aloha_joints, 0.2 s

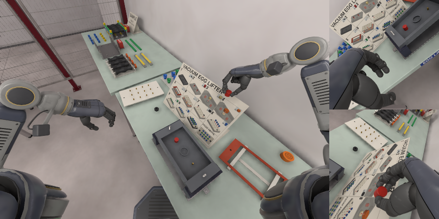R joints 64 74 -58 92 92 -88 -12, 486 -270 310, -10 13 -99, 79 62 0, 13, tips 15 31 124, 25 60 126, 6 60 124, -10 43 56, -22 42 51. L joints 82 65 -68 117 97 -90 -33, 357 239 254, 0 0 -100, -42 91 0, 38, tips 15 -20 125, 24 -73 125, 6 -74 125, -10 -40 66, -21 -39 60. Torso joints 672. Base. Head 0 52. Camera 108 0 676, 61 0 -79, 0 -100 0
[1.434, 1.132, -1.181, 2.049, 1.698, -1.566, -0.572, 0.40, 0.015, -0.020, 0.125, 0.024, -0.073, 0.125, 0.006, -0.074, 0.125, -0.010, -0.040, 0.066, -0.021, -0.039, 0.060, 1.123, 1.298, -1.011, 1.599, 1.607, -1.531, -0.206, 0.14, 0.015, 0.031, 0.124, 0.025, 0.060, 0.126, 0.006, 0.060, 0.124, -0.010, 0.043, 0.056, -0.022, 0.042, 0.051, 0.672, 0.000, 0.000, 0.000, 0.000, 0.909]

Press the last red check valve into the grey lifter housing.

[1.434, 1.132, -1.181, 2.048, 1.698, -1.566, -0.572, 0.40, 0.015, -0.020, 0.125, 0.024, -0.074, 0.125, 0.006, -0.073, 0.125, -0.010, -0.040, 0.065, -0.022, -0.040, 0.059, 1.163, 1.212, -1.051, 1.755, 1.603, -1.536, -0.199, 0.00, 0.018, 0.049, 0.118, 0.022, 0.050, 0.122, 0.005, 0.053, 0.121, -0.011, 0.043, 0.056, -0.022, 0.042, 0.051, 0.671, 0.000, 0.000, 0.000, -0.001, 0.907]
